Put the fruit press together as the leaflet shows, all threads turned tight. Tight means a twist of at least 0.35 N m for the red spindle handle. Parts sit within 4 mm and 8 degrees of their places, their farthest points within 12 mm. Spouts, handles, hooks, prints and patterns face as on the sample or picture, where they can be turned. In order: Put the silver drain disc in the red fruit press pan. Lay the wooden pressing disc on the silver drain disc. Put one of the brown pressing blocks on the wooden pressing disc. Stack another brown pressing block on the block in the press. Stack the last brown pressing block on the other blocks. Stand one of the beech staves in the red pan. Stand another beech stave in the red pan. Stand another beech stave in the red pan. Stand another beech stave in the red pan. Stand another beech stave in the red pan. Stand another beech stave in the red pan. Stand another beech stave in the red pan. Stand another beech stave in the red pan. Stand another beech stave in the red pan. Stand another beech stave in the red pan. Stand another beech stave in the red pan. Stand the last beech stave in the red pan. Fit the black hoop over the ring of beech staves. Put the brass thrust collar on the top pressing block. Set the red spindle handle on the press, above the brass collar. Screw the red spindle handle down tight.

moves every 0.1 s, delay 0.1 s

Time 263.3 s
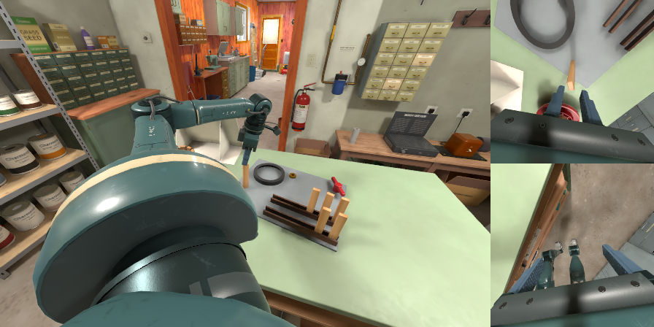C536 R597583232500600500547500412110e596507159 L500600391483599501498500400030e445542352 E563535

L502500504502478489500
L501500502502486494500
L501500501501494497500
hold
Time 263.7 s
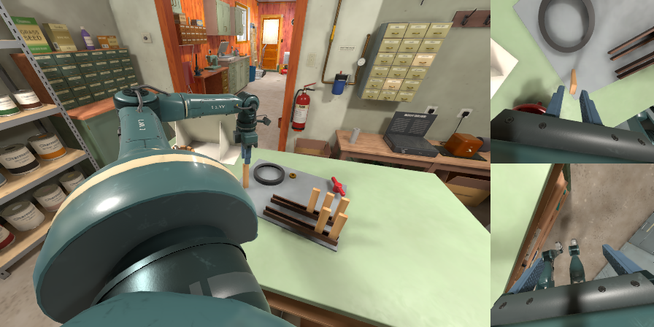C536 R597583232500600500547500412110e596507159 L501600393500600500532500405030e440536349 E563535

L500500500500500500500
hold
hold
L500503499500501500489
L500506499
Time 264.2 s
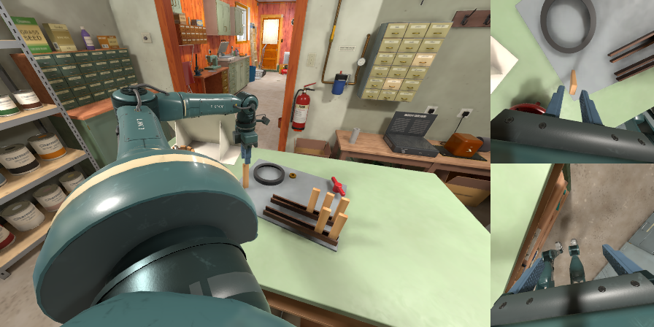C536 R597583232500600500547500412110e596507159 L501600393501600500533500406030e440536349 E563535

L500510499500501500500
L501514499500502500500
L500516499
L500516500
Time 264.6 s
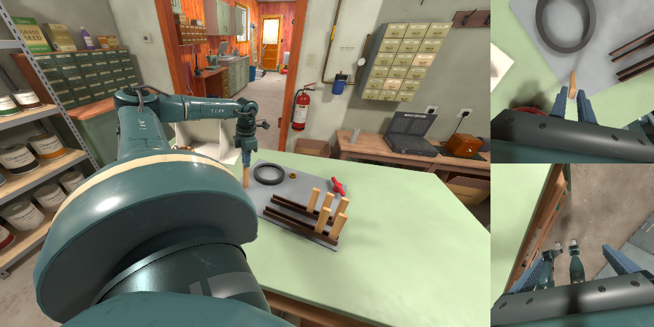C536 R597583232500600500547500412110e596507159 L501605393501600500531500405019e440536349 E563535

L500513500
L500508500
L500503500
L500501500
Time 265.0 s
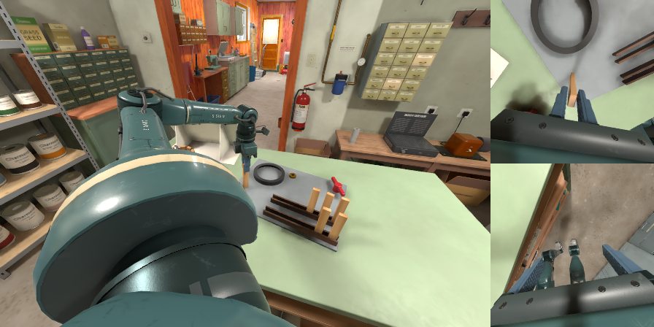C536 R597583232500600500547500412110e595507159 L501610392501600500531500405019e441537350 E563535

hold
L500500500500500500481
hold
hold
hold
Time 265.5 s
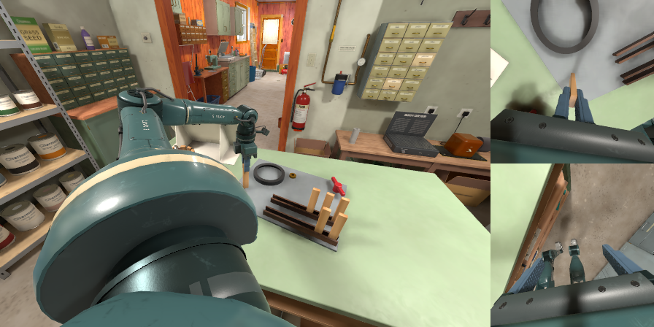C536 R597583232500600500547500412110e596507159 L501610392501600500531500405011e441537350 E563535

hold
hold
L500495500
L500488500
L499479500
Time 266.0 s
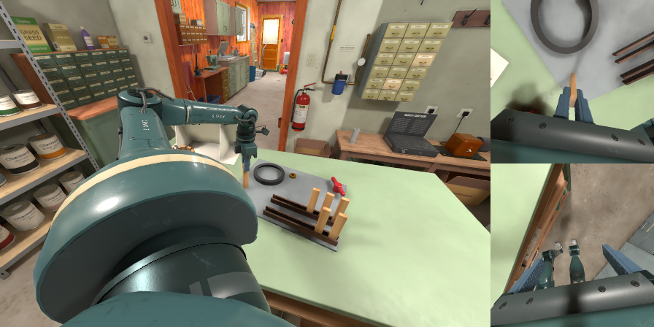C536 R597583232500600500547500412110e595507159 L501609392501600500531500405011e440537350 E563535

L496473499500502500500
L487471499500507500500e489490492
L475473499500513500500
L461477498500520500500
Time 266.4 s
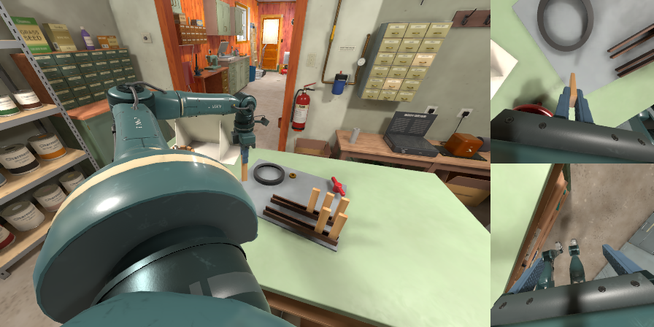C536 R597583232500600500547500412110e595507159 L498598392501600500526500404011e437534348 E563535

L450481496499526500500
L445482496499529500500
L444483496500530500500e475483469
L444487496500530500500e476491470
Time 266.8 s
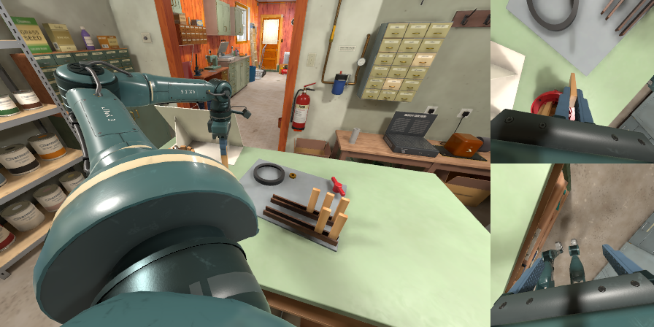C536 R597583232500600500547500412110e596507159 L478589391501600500490500401011e427522336 E563535

L443492496500530501500e479496472
L442499496500530501500
L442504496500530500500
L441507497500530500500
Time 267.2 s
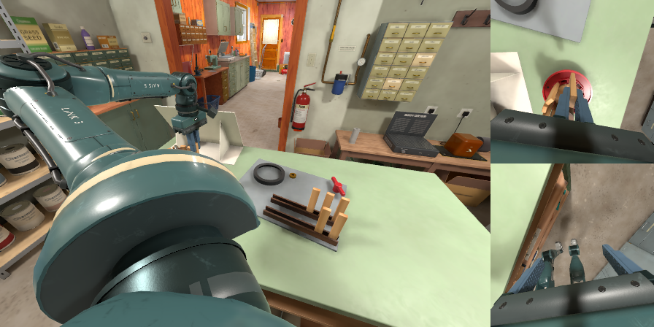C536 R597582232500600500547500412110e595507159 L452585389501600501447501415011e417520323 E563535

L444509498500529501500
L450510502500525501500
L459511507500521501500
L473512512500514501500
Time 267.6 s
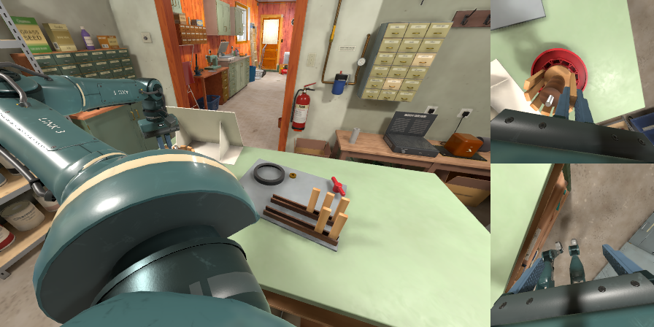C536 R597582232500600500547500412110e596507159 L427589389501600501417501445011e411523315 E563535

L487512515500506501500
L495509512500502500500
L499506507
hold
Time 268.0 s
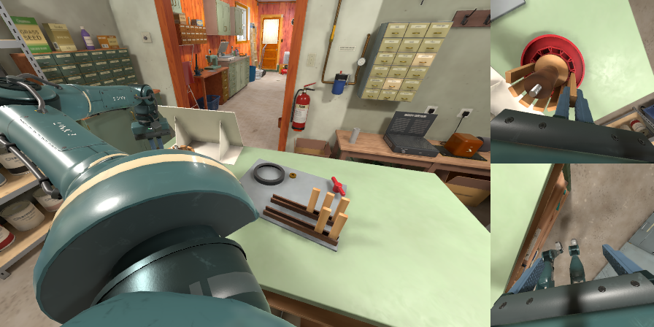C536 R597582232500600500547500412110e595507159 L419594394501600500410501456011e412527320 E563535

hold
L500500500
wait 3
L500502500
L500505500
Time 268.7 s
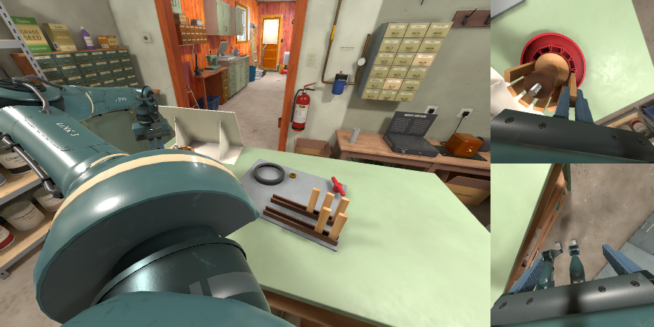C536 R597582232500600500547500412110e595507159 L419595395501600501410501456011e413527320 E563535

L500509500e498507499
L501511500e498508500
L500512500e500504501
L500512500
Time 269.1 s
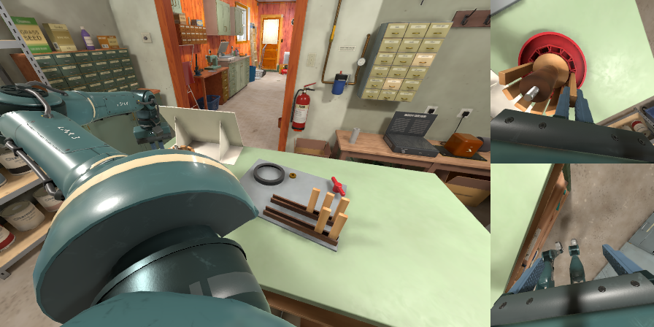C536 R597583232500600500547500412110e596507159 L419598395501600501410501456011e412530321 E563535

L500509500
L500506500
hold
L500501500
